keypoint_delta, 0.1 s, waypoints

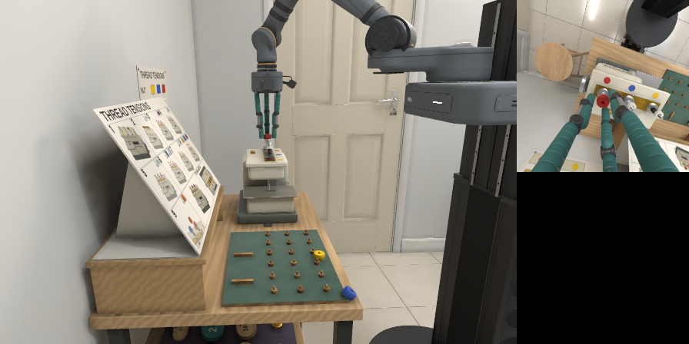R 27 172 1109, 0 100 0, 88 1 -47, 32. Base. Camera 413, -1 26 96, 100 2 0

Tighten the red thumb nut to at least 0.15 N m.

R500501501498499466500499531
